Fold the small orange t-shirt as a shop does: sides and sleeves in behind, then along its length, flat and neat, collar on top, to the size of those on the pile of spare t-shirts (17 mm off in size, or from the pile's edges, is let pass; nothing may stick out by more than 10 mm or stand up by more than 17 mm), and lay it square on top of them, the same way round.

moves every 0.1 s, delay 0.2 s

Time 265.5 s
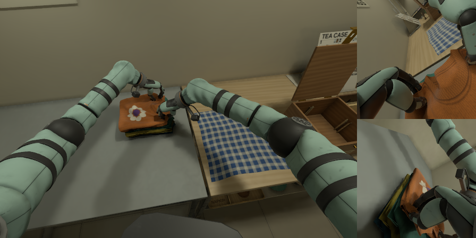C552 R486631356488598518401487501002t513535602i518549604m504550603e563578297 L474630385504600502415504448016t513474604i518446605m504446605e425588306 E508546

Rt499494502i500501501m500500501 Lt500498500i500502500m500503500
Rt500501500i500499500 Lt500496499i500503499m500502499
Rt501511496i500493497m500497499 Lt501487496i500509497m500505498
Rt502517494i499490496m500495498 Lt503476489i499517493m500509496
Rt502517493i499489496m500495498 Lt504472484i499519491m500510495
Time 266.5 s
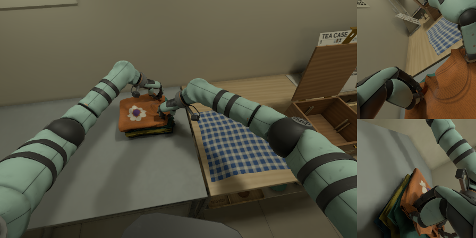C552 R486631356488598518401487501000t514538602i519548604m504546603e563578297 L474630385504600502415504448000t513464602i517453604m503456602e425588306 E508546

Lt504471482m500507497
Rt504528482 Lm500507497
Ri498477488 Lm500507497
Lt504470481i499522488m500508496
hold
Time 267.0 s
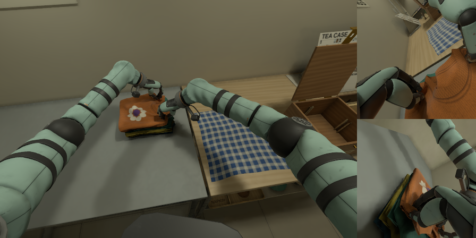C552 R486631356488598518401487501000t513538602i518549605m505546603e563578297 L474630385504600502415504448000t514464603i517453604m504457603e425588306 E508546

hold
Li499523488
Rm499491496 Lt505469481
Lm501506497
Rt504529482
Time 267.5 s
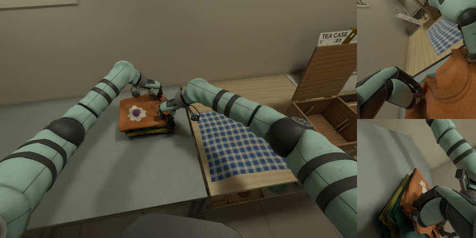C552 R486631356488598518401487501000t514538602i518548605m504546603e563578297 L474630385504600502415504448000t513465603i517453605m503459602e425588306 E508546

Lm501507497
Li499524487
Ri498476488 Lt505468480
L501497499
R501496497t505529481 L500495499
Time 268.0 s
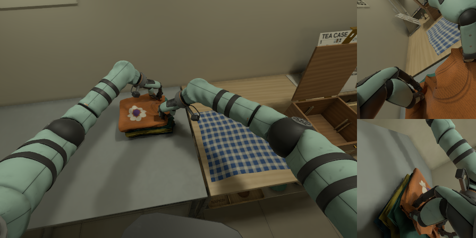C552 R486631356488598518401487501000t513538602i518549605m502544603e563578297 L474630385504600502415504448000t513464603i517453605m502460602e425588306 E508546

R501493497m502492496 L500493498i499525487
R500490496t505530481 L499490498
R499487494 L499487497
R499484494e504489504 L499484497t505467480
R499483494500500499500 L498483498m502506496
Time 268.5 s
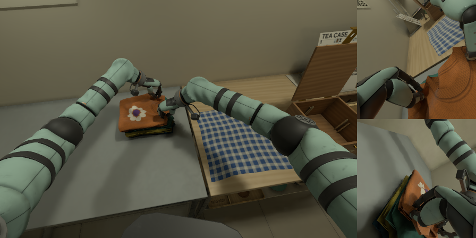C552 R486627355488598518401487501000t513538602i518549605m503544603e565576298 L473627385504600502415504448000t513465603i517453605m502460603e424587306 E508546

R499485494i498475487 L498485498m502507496
R499488495 L499488498t505467479i498526486
R500491496i498475487 L500491498
R501494497 L500494498
Rm501491495 Lm501508495
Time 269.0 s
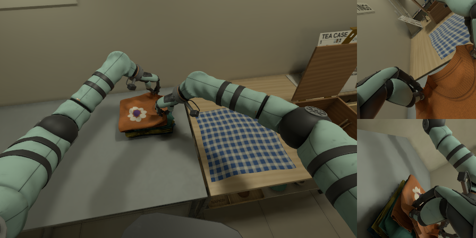C552 R485621353489598518401488501000t514538603i519548605m503544603e567571299 L472620384504600502415504448000t514464604i518453605m503459603e421585307 E508546

Lt504466479
hold
hold
hold
Lt504466478m500509495
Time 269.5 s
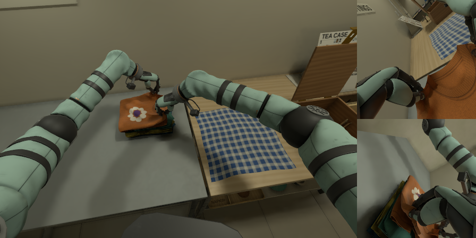C552 R485620353489598518401488501000t514538603i519548605m505544604e567571299 L472620384504600502415504448000t514464604i518453606m504459603e421585306 E508546

hold
hold
hold
hold
R498493497500501500500 L500493498
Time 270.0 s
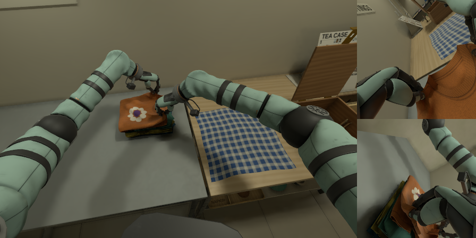C552 R485620353489598518401488501000t514538603i519548605m505544604e567571299 L472620384504600502415504448000t515464604i519453606m506459604e421585306 E508546

R496487496 L498488497
R493480495500501500500 L495482495
R489475492 L492477494
R484471490500502499500 L488474493
R480470489 L485473491500500501500
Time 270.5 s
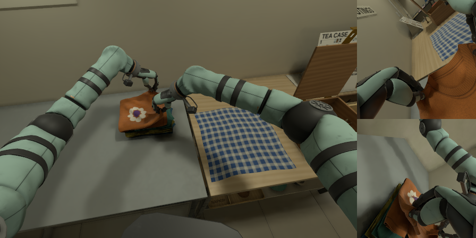C552 R481613351489598518401488503000t514538603i519548605m505544604e567566300 L469613383503600502415504448000t515464604i519453606m506459604e418583306 E508546

R477472487500503499500 L482473489499500502500
R474474486500504499500 L480475489
R472476486500504500500 L478478488499500501500
R469479485500503500500 L476480486498500502500
R468483485500503499500e471481500 L474483486
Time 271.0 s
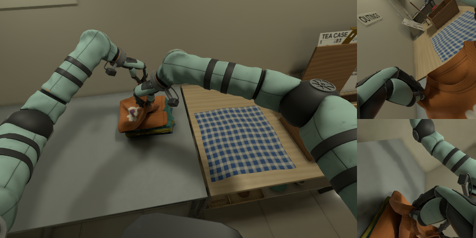C552 R468599345492598518401490509000t514538603i519548605m505544604e559555303 L459600378501600502415502448000t515464604i519453606m506459604e407577304 E508546

R468486485500504499500e470483498 L474486487
R468488485500504500500 L474489487
R470490486500504500500 L475490487
R475494488500503500500 L478493489
R479496491500502500500 L483495491
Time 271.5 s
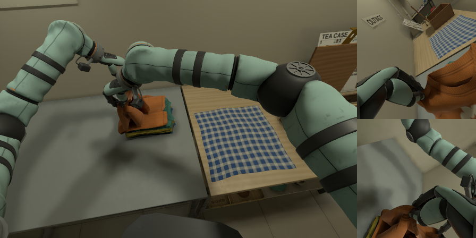C552 R450592338495598518402492516000t514538603i519548605m505544604e544546301 L444594371500600501415501448000t515464604i519453606m506459604e397573298 E508546

R486497493 L489496493
R491497495501501500500 L493498495
L497498497
R500498498
L501498499
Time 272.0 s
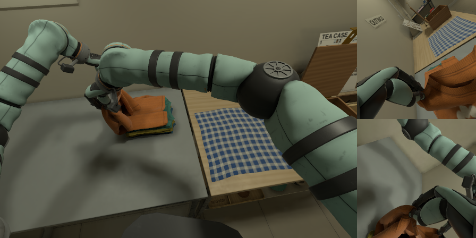C552 R443591335496598518402493518000t514538603i519548605m505544604e536545299 L438593368500600500415500448000t515464604i519453606m506459604e392573294 E508546

hold
hold
hold
hold
hold
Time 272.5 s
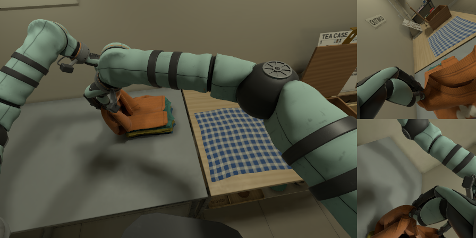C552 R442591335496598518402493518000t514538603i519548605m505544604e536545299 L438593368500600500415500448000t515464604i519453606m506459604e392572294 E508546

hold
hold
hold
hold
R502498498 L502498499 B500501500
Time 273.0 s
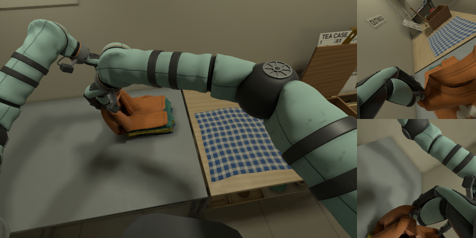C552 R442591335496598518402493518000t514538603i519548605m505544604e536545299 L438593368500600500415500448000t515464604i519453606m506459604e392572294 E508546

R504498499 L503498499 B499502500
R504499499 L504498499 B499503500
R505498498 L505498499 B499504500
R506498499 L506498500 B498505500
R508499500 L507499500 B498506500
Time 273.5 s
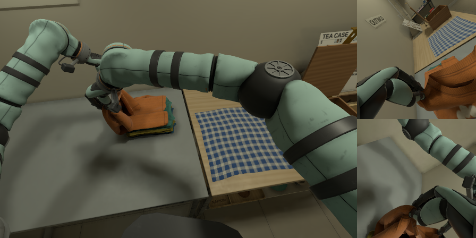C552 R444591335496598518402493518000t514538603i519548605m505544604e538545300 L439593369500600500415500448000t515464604i519453606m506459604e393573295 E508546

R508498500 L508499499 B498507500
R509498500 L509498500 B498508500
R510498500 L510498500e508504506 B497509500
R511499500 L511498501 B497509500
R512498501 L511498500 B497510500
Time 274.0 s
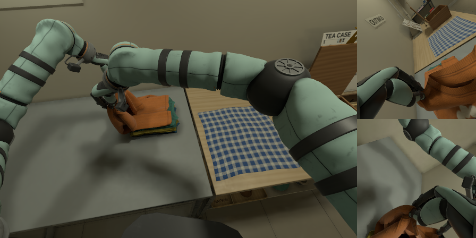C552 R448591336496598518402493518000t514538603i519548605m505544604e542545301 L443593369500600500415500448000t515464604i519453606m506459604e395573296 E508546

R513498501 L512498500 B496511500
R513498501 L513498501 B496512500
R513498500 L514498501 B496513500
R515499501 L514498501 B496513500
R515499501e513496501 L515498501 B496513500
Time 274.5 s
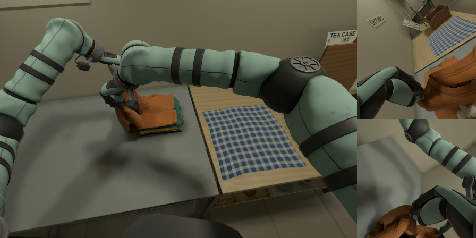C552 R454591337496598518402492518000t514538603i519548605m505544604e548545302 L450593371500600500415500448000t515464604i519453606m506459604e399574299 E508546

R516498501e512497501 L516498501 B495514500
R517498501 L516498501 B495515500
R516498500 L516498501 B495515500
R516498501 L517498501 B495515500
R518499502 L517498502 B495516500
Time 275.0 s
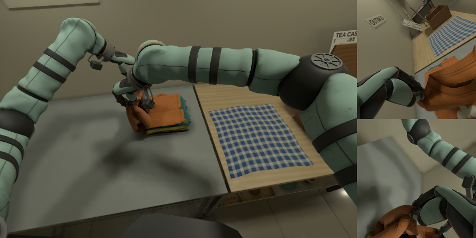C551 R463591338496598518402492518000t514538603i519548605m505544604e556544303 L458593372500600500415500448000t515464604i519453606m506459604e403574303 E508546

R518499502 L518498502 B495516500
R517498502 L517498501 B495516500
R517498501 L517498501 B495516500
R518498501 L518498501 B495516500
R518498501 L518498501 B495516500
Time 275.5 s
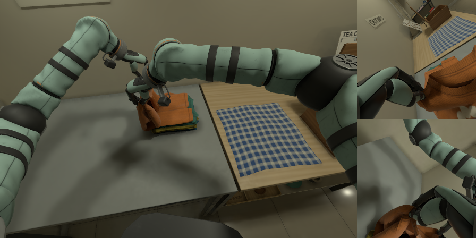C552 R472591340496598518402492518000t514538603i519548605m505544604e565545303 L467593374500600500415500448000t515464604i519453606m506459604e409574306 E508546

R518499501 L518498501 B495516500
R517499501 L517498502 B495516500
R517498502 L516498502 B495516500
R516498502 L516498501 B495515500
R516499501 L517498501 B495515500
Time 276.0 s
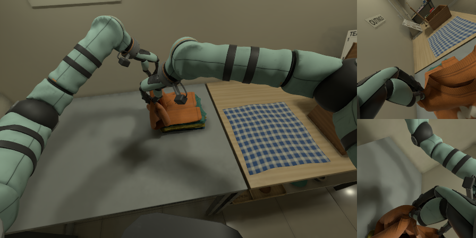C552 R481591342496598518402493518000t514538603i519548605m505544604e573546302 L476593376500600500415500448000t515464604i519453606m506459604e415573309 E508546

R517499501 L516498501 B495515500
R515498501 L515498501 B495514500
R514498501 L514498501 B496513500
R514498501 L515498500 B496513500
R514499501 L514499501 B496513500
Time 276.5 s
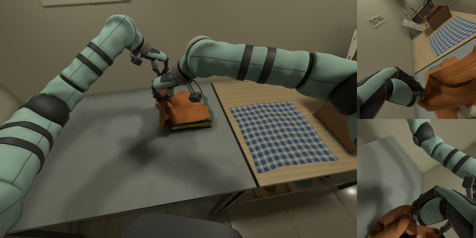C551 R489591343496598518402493518000t514538603i519548605m505544604e580547301 L485593377500600500415500448000t515464604i519453606m506459604e422572312 E508546

R513499500 L512498501 B496512500
R512498500 L512498500 B497511500
R511498500 L511498500 B497510500
R511499501 L510498500 B497509500
R510499501 L510498500 B497508500
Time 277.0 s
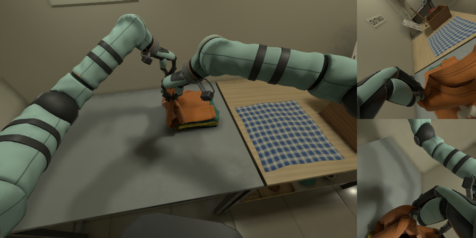C552 R496591344496598518402493518000t514538603i519548605m505544604e585547299 L491593378500600500415500448000t515464604i519453606m506459604e427571314 E508546

R508498500 L509498500 B498508500
R507498499 L507498499 B498507500
R506499500 L506499500 B498506500
R505499500 L505499500 B498505500
R505498499 L504498499 B499503500
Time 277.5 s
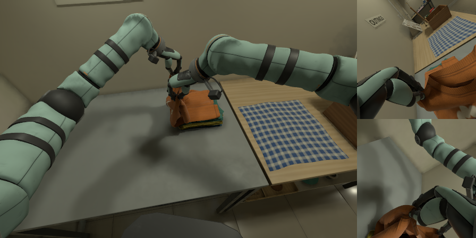C552 R500591345496598518402493518000t514538603i519548605m505544604e588548298 L495593379500600500415500448000t515464604i519453606m506459604e430571314 E508546

L503498498 B499502500
R503498499 L503498499 B499502500
L502498499
hold
hold
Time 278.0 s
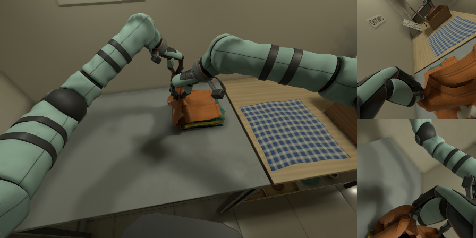C552 R501591345496598518402493518000t514538603i519548605m505544604e588548297 L496593379500600500415500448000t515464604i519453606m506459604e431571315 E508546

hold
hold
R500494498 L499494498
R499488498500500501500 L499488498501500499500
R499482497 L498481497501500498500
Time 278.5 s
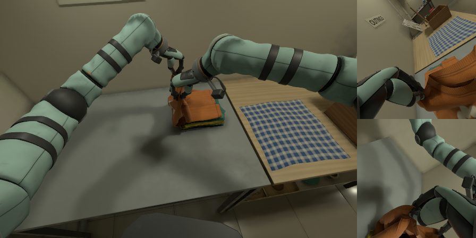C552 R501591345496598518402493518000t514538603i519548605m505544604e588547297 L496592379500600500415500448000t515464604i519453606m506459604e431570315 E508546

R498476497501500502500 L496476497501500498500
R497470496501500503500 L495471496502500498500
R496467496501500503500 L495467496502500497500
R495467496500500503500 L494465496502500497500
R494466496500500503500 L493466495501500497500
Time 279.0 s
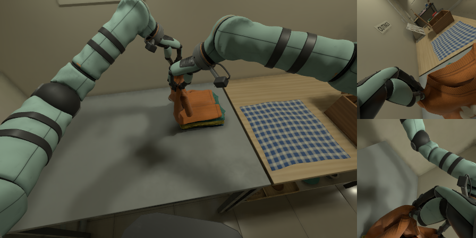C552 R499577344492598519402488518000t514538603i519548605m505544604e589541297 L494579378504600503415505448000t515464604i519453606m506459604e428565315 E508546

R493466495501500503500 L492466495502500496500
R493466495501500503500 L491466495503500495500
R492466495501500504500 L490465495503500496500
R490466494501500504500 L490466494502500496500
R489468494501500504500 L489468494502500495500
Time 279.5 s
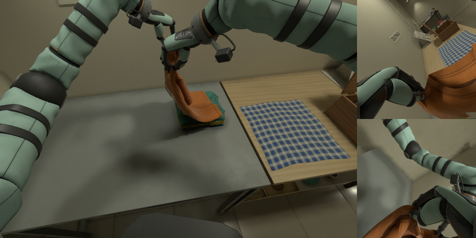C552 R495559342486597520403482518000t514538603i519548605m505544604e587533296 L490561376512599508416514448000t515464604i519453606m506459604e423558315 E508546

R488469494501500504500 L487469494503500495500
R485473494500500503500e489485501 L484472494503500496500
R484476494500500503500 L482475494502500497500
R484480495501500503500 L483480494501500498500
R486485495 L486485495501500498500
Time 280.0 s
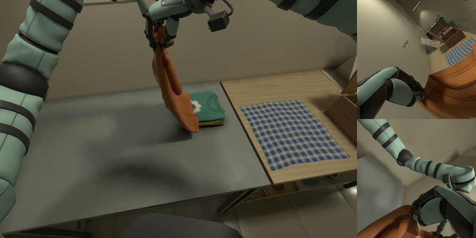C551 R488544340480596521404476518000t514538603i519548605m505544604e582526296 L482545374520597512417523449000t515464604i519453606m506459604e417552314 E508546

R490489496 L490489496
R494492497500500501500 L494493497
R498496498 L497495498500500500500
hold
hold
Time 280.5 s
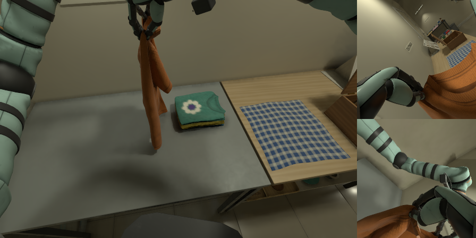C551 R482539339478595521405474517000t514538603i519548605m505544604e578523297 L477541373522597513418525449000t515464604i519453606m506459604e413550313 E508546

hold
hold
hold
hold
hold
